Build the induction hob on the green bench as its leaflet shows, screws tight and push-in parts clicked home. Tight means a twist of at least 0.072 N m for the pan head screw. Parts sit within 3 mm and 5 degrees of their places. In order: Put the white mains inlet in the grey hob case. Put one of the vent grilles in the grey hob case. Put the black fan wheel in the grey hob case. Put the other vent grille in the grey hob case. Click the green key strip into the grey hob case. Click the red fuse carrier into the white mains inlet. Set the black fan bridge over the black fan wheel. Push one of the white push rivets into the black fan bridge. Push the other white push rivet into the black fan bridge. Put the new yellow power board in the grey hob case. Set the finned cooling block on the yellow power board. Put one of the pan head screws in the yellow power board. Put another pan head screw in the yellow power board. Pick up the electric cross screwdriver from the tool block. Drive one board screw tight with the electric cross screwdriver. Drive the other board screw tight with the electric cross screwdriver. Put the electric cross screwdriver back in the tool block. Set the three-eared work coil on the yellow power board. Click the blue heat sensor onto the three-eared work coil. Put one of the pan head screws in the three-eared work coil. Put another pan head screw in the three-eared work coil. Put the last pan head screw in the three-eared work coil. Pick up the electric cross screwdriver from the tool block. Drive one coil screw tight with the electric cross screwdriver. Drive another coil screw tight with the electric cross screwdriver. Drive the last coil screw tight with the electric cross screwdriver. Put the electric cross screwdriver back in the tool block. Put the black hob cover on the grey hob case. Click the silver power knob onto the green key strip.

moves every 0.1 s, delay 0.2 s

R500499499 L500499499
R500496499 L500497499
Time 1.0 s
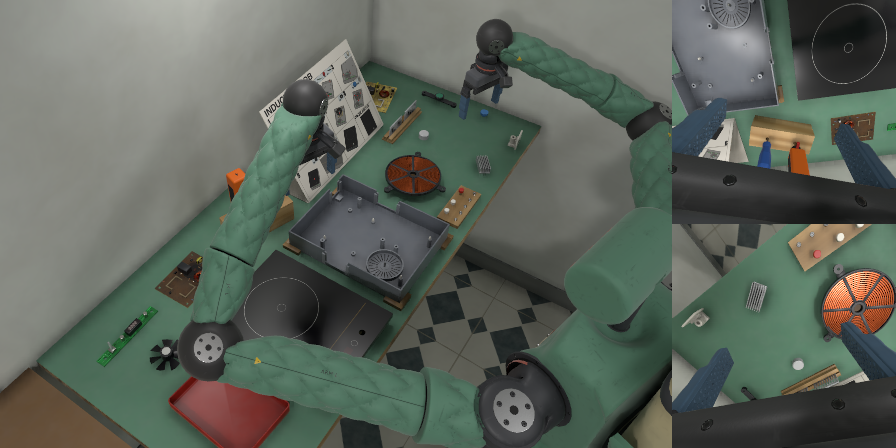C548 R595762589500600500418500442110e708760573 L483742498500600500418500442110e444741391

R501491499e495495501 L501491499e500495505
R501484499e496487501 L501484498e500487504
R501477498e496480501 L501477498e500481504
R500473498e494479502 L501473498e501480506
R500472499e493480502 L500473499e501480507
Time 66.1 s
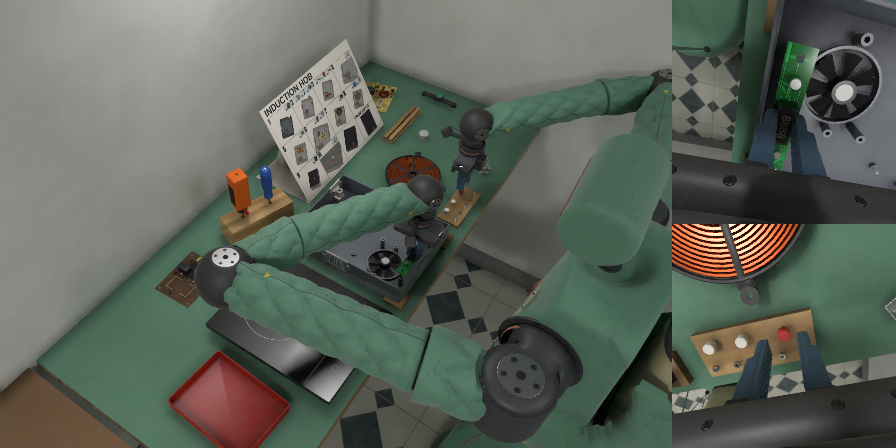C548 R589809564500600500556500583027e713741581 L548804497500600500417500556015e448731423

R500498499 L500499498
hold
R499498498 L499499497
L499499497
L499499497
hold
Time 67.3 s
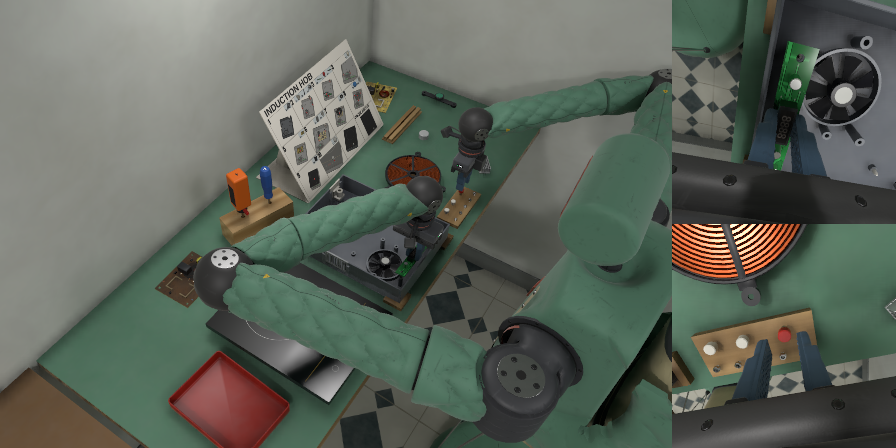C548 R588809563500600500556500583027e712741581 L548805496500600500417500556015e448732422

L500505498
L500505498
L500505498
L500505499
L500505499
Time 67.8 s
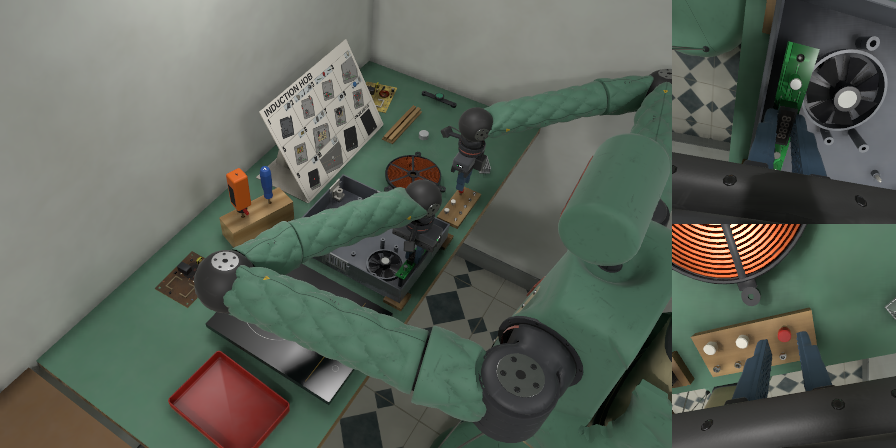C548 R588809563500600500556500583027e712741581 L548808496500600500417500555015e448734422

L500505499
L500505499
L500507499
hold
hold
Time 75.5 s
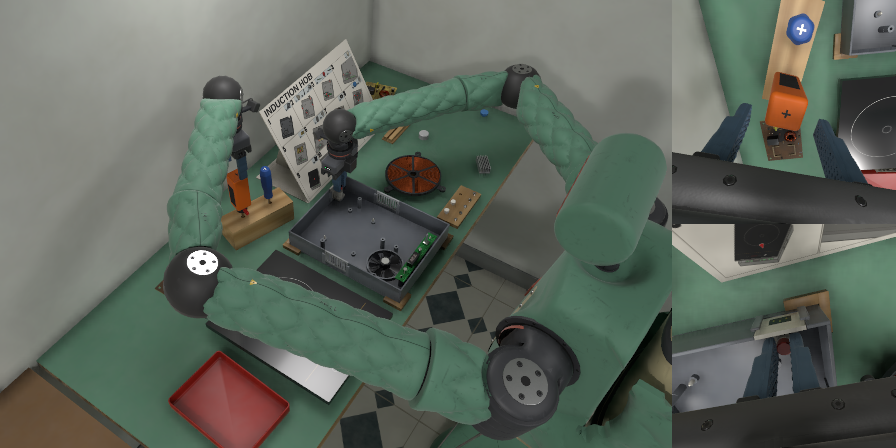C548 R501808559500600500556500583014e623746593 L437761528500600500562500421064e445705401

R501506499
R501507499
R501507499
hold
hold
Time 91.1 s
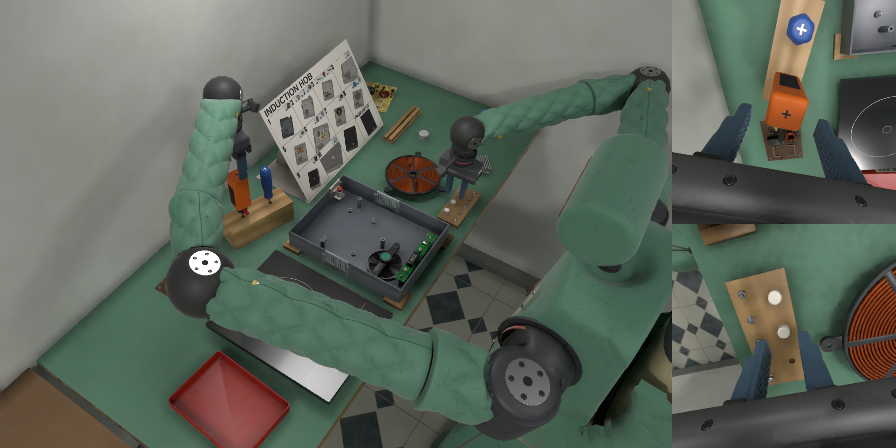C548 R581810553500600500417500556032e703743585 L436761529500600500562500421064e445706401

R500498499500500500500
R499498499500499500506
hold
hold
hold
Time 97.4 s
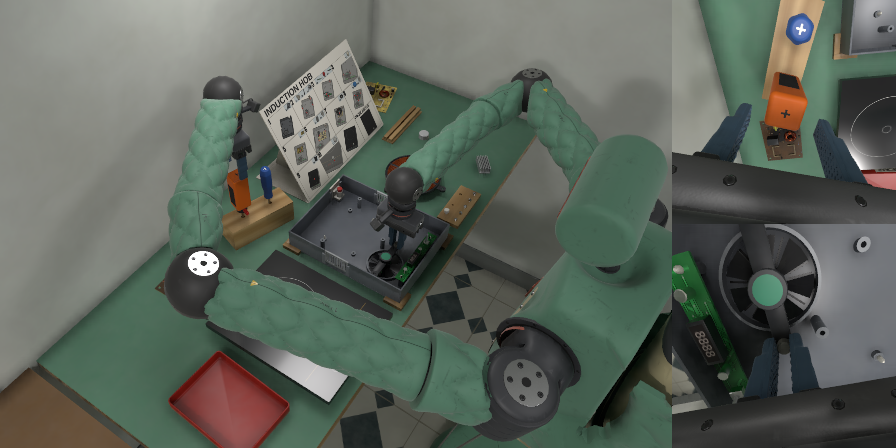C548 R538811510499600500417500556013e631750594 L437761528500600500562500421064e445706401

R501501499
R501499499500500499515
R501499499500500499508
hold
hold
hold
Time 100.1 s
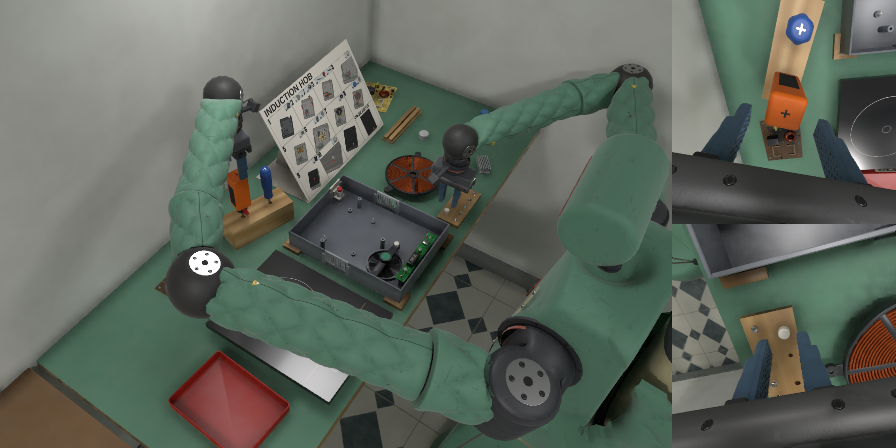C548 R576809545500600500417500555027e693743589 L437761528500600500562500421064e444706401

hold
hold
R500499499
hold
hold
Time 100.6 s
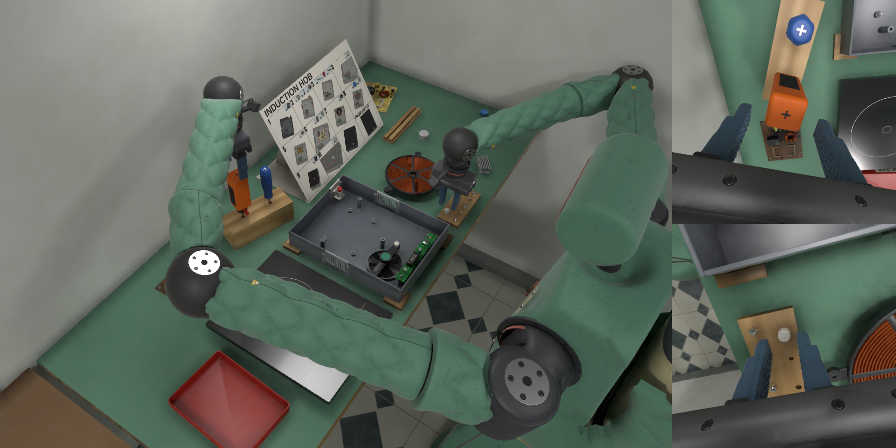C548 R576810545500600500417500556027e693744589 L437761528500600500562500421064e445706401

hold
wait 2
R500504498
R500508498
R500510499
R500508499
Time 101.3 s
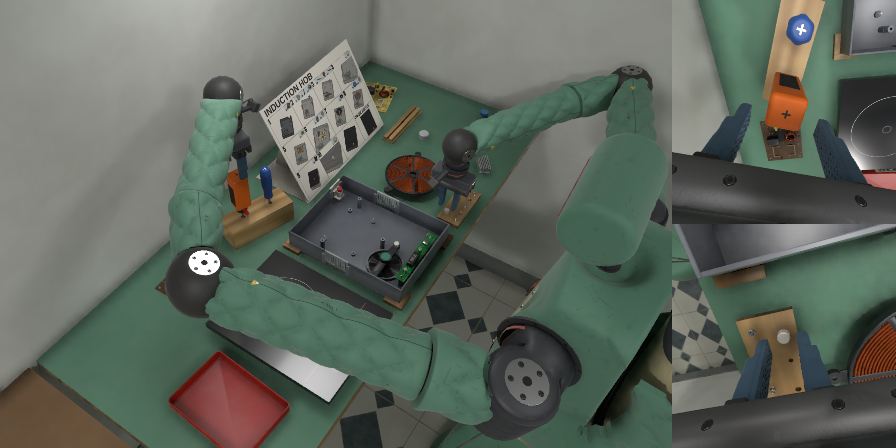C548 R576812545500600500417500556027e693744589 L437761528500600500562500421064e445706401

R500507499
R500505498
hold
R500500498
R500499499500500500473
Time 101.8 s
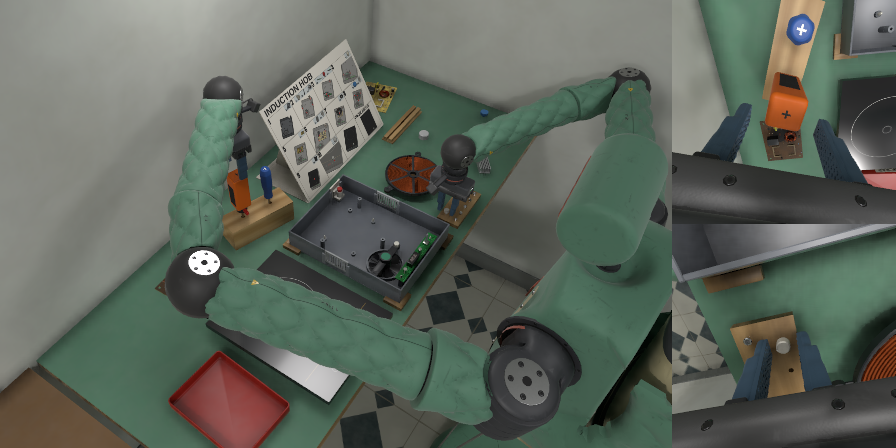C548 R576816545500600500417500556027e693746589 L437761528500600500562500421064e445706401

hold
hold
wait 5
R501498498
hold
hold
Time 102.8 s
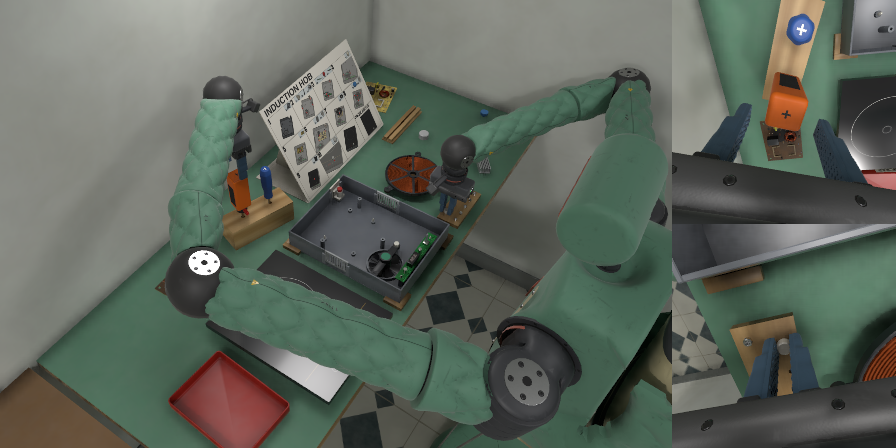C548 R576816545500600500417500556013e693746589 L437761528500600500562500421064e445706401

R500498499
hold
R500496499
R500487499
R499474497
R493459491
R486450483e474485509
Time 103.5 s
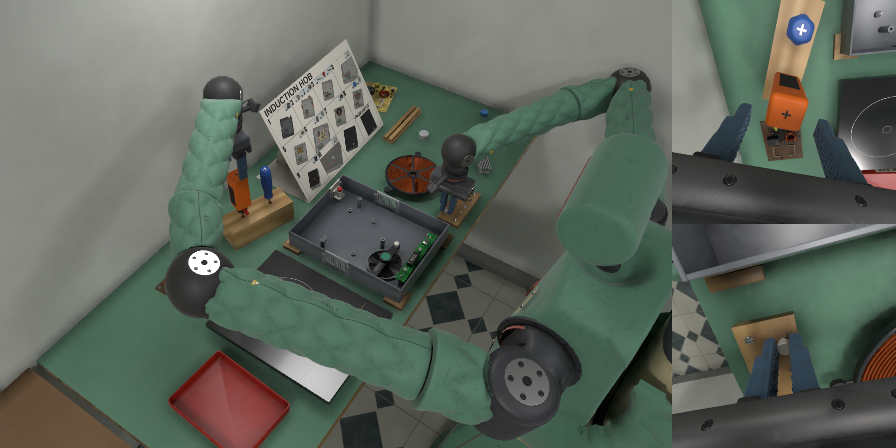C548 R576813545500600500417500556013e693744589 L437761529500600500562500421064e445706401

R474454472
R464463462
R457475454
R456483452e418494511
R456488451
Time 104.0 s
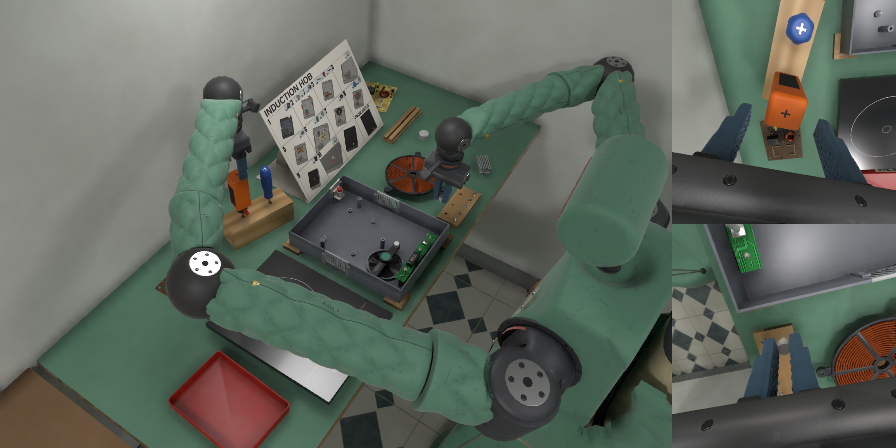C548 R564793532500600500417500556013e669739595 L437761528500600500562500421064e445706401

R456491451
R455494450
R455497451e418501491
R456502452e422501486
R457508451
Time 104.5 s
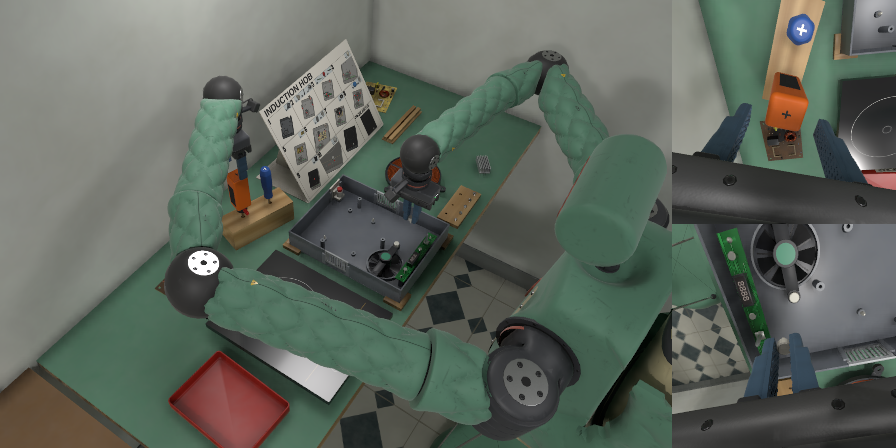C548 R539788505501600500417501556013e626737594 L437761528500600500562500421064e445705401

R464520459
R472529469
R486531485
R496529495
R502520500
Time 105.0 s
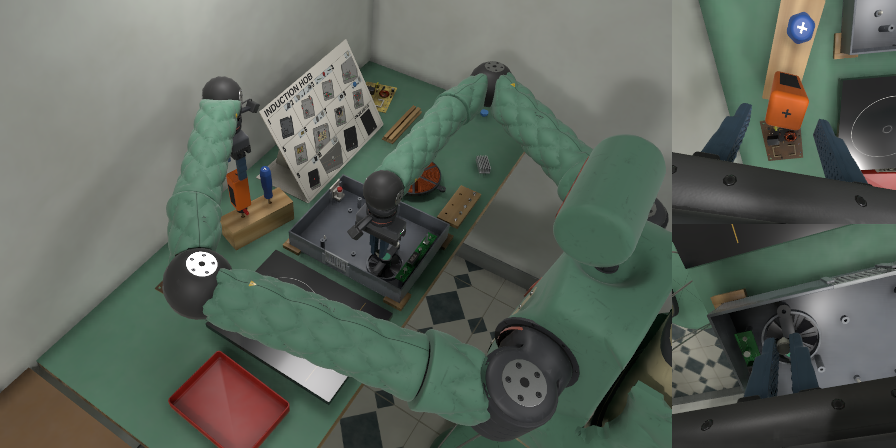C548 R522797487501600500417501556013e598743586 L436761528500600500562500421064e445705401

R502512501
R501504500
hold
R501499500501500500500
R501499500
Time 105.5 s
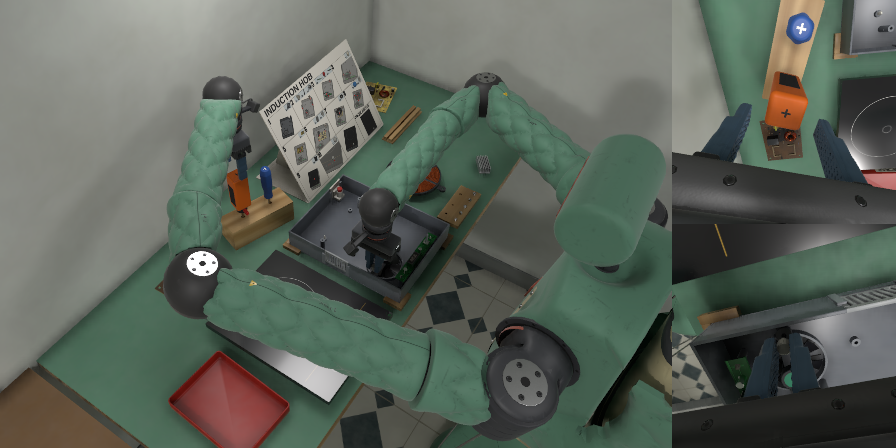C548 R522806487500600500417500556013e599747586 L436761528500600500562500421064e445705401

hold
R501501500
R502503500
R502504500
R501504500
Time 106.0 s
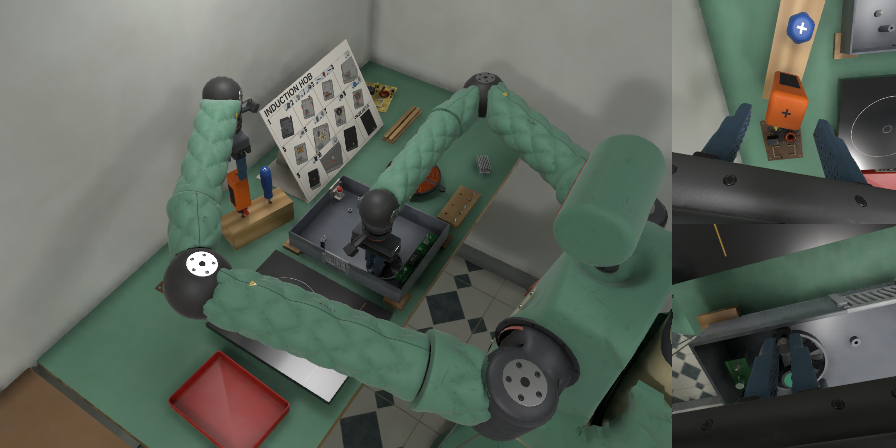C548 R522806487500600500417500556013e599747586 L436761528500600500562500421064e445705401

R501505500
R501505499
R501505499
R501505499
R501505500
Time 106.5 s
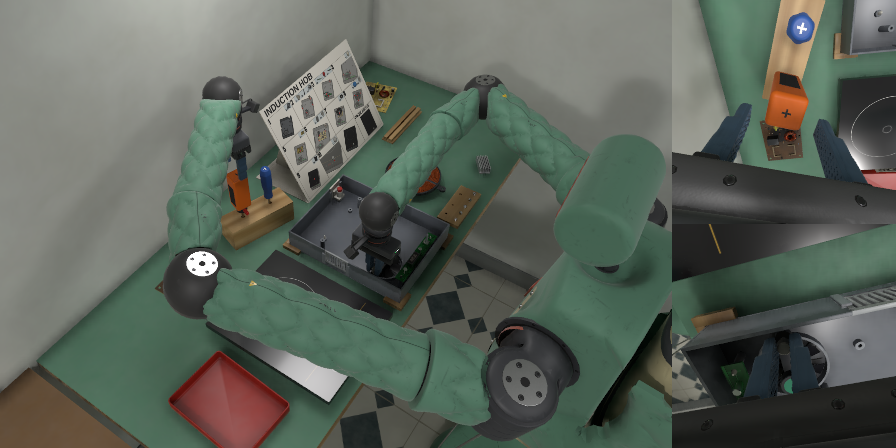C548 R523809487500600500417500556013e599749586 L436761528500600500562500421064e445705401

R501505500
R501504500
R501505500
hold
hold
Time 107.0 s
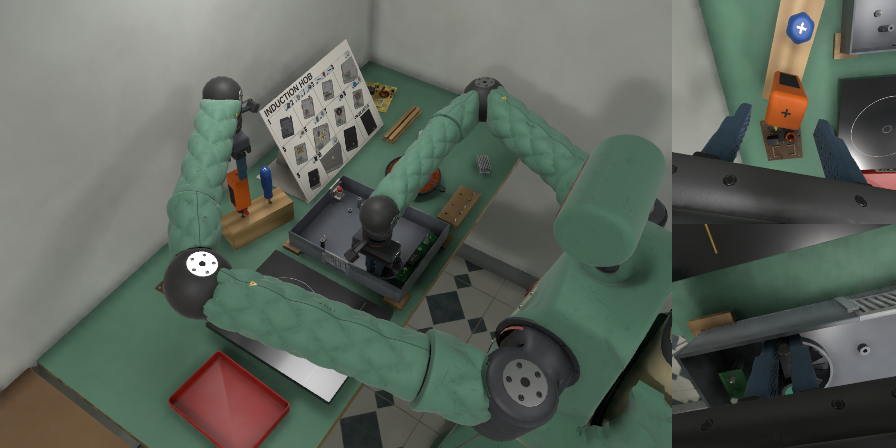C548 R523811487500600500417500555013e599751585 L437761528500600500562500421064e445705401

hold
R500504500
hold
R500501500e500501500
R500499500500500500515e501499501
R500499500500500500508
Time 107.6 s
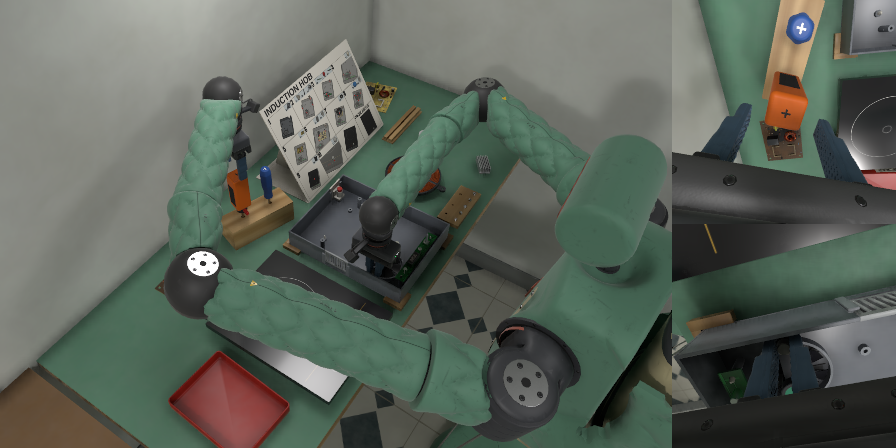C548 R523812487500600500417500555013e599750585 L437761528500600500562500421064e445705401

hold
hold
hold
hold
hold
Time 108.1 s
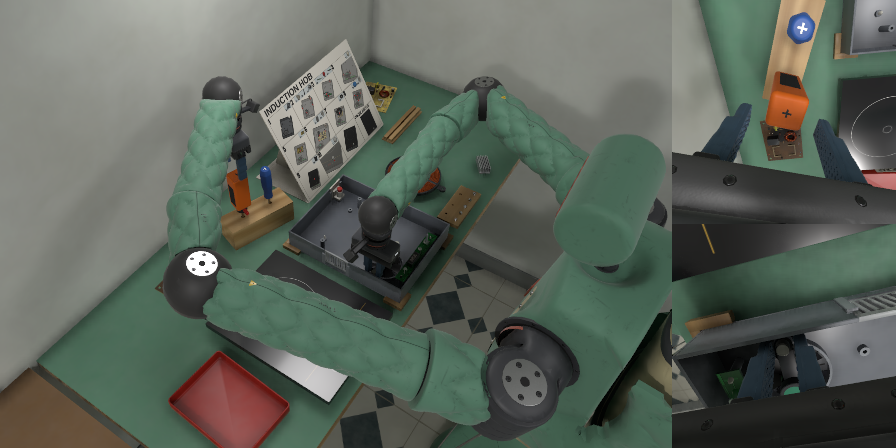C548 R522812487501600500417500555021e599750585 L436761528500600500562500421064e445705401

hold
hold
hold
R502499500
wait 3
R501487500
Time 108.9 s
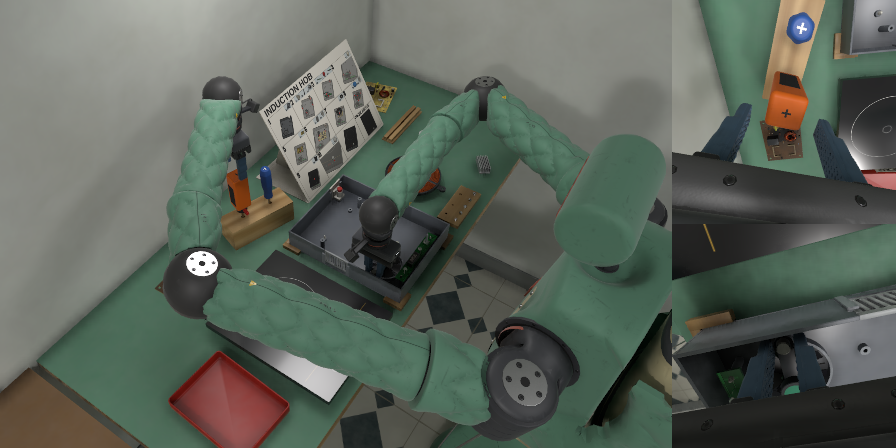C548 R523812487500600500417500555021e599750586 L437761528500600500562500421064e445705401

R502475500
R505466503500501500500
R511467510500502500504
R522470526500504500500
R533477541500506500500e560488519
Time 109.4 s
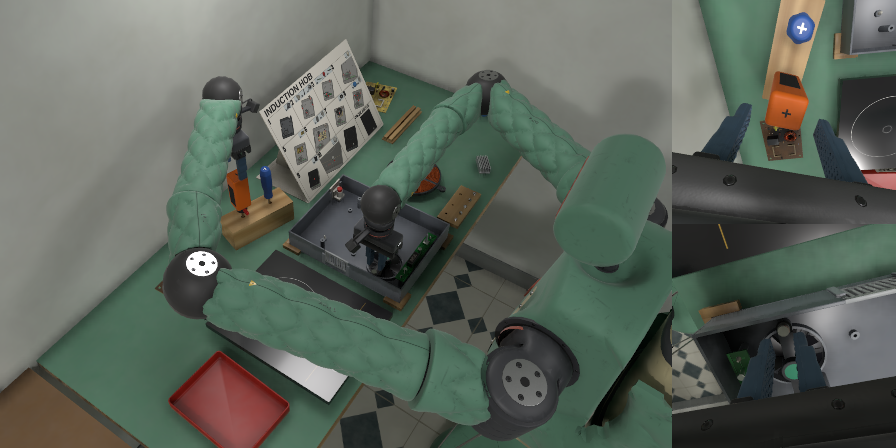C548 R525799490500600500418500557021e602744587 L436761528500600500562500421064e445705401

R538484553500508500500e572491518
R536489556500509500500e575494514 Le502504509
R532494558500510500500e574499510
R528493561500511500500
R526497562500512499500
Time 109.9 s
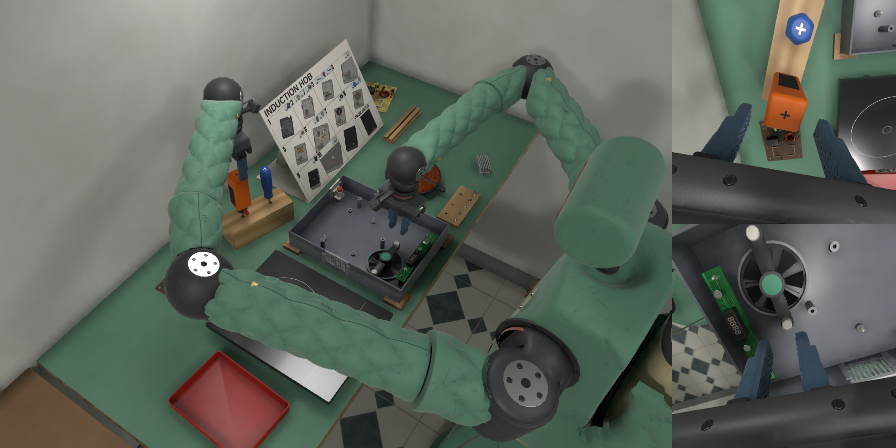C548 R541792515499600500426500568025e637738595 L437760529500600500562500421064e445705401

R523496564501512499500
R520498563501512500500e552498496
R517499564501513500505
R515499565501514500500
R512500563500514500500
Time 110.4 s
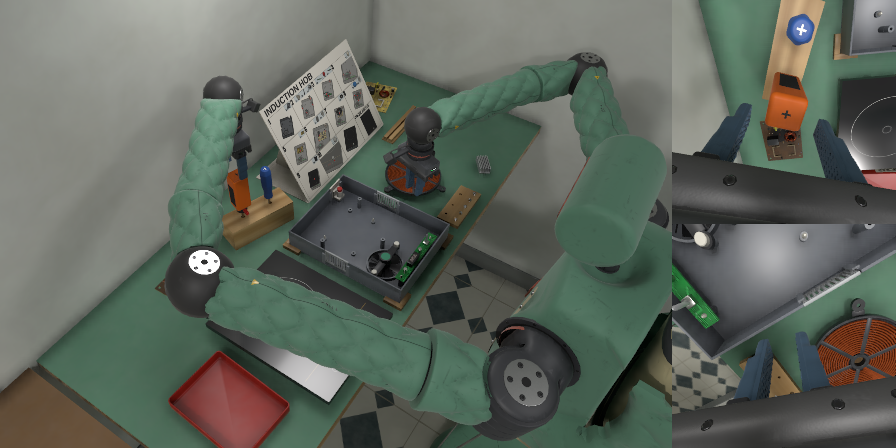C548 R552792549500600500443500582026e670737595 L437761528500600500562500421064e445705401

R510499566500515500500
R508500566501515500500
R505501566501515500500e507499499
R503501567501515500500
R500500567501515500500
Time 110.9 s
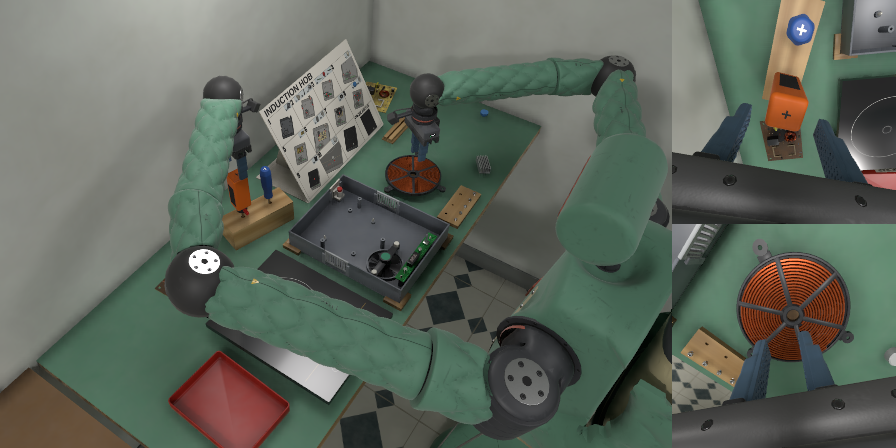C548 R557793583500600499466501594030e683738592 L437761528500600500562500421064e445705401

R498501565501514500505
R495502565501514500500
R493502567501514500500
R490502565501514500500e469500507
R488502564501514500500
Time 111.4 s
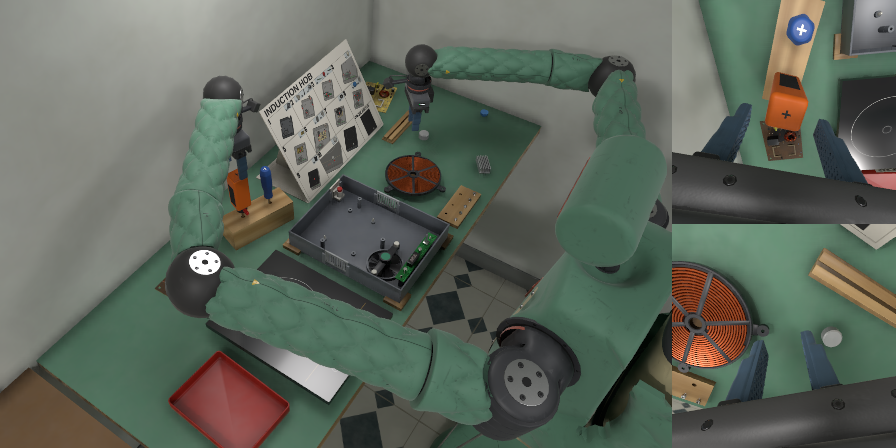C548 R555794618500600499491501600035e680739593 L437761528500600500562500421064e445705401

R485502563501513500500
R483504562501512500500
R479505563502512500500
R476506561502511500500
R473507560502510500500
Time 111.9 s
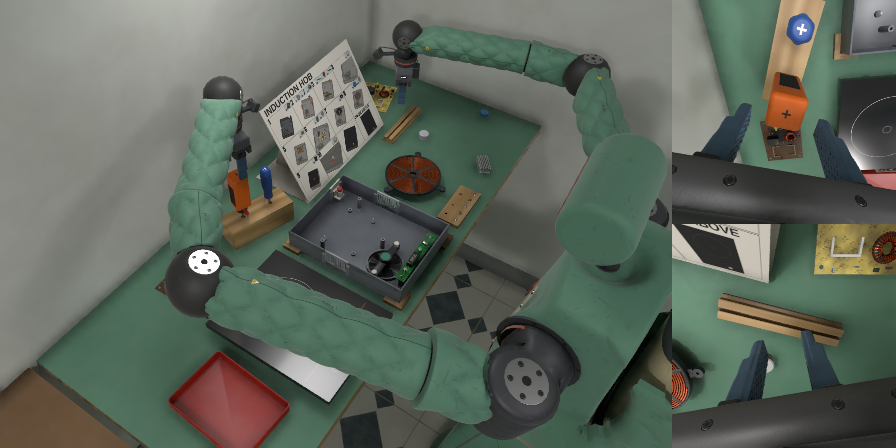C548 R547797652500600499515501599035e662739596 L437761528500600500562500421064e445705401

R471508556501509500504
R471509548501507500500
R473510539502506500500
R476512531502505500497
R480517521502504500500
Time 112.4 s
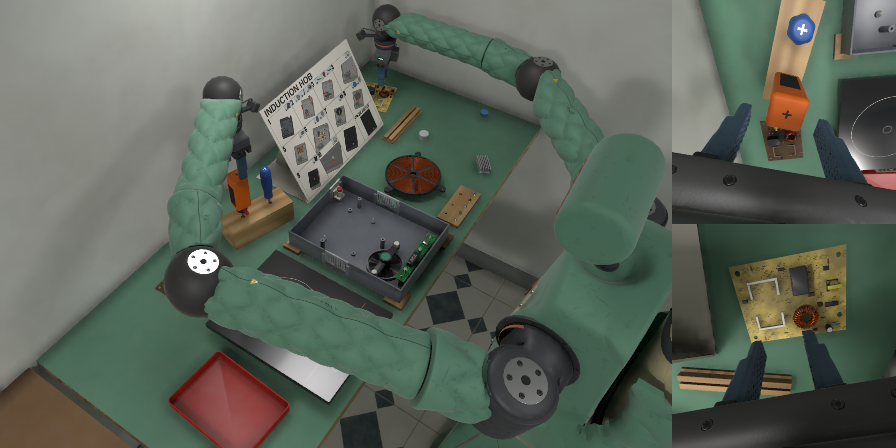C548 R533803682500600499531501595039e629742594 L437761529500600500562500421064e445705401

R487519509
R494516502
R498509498501500500500
hold
R499499496
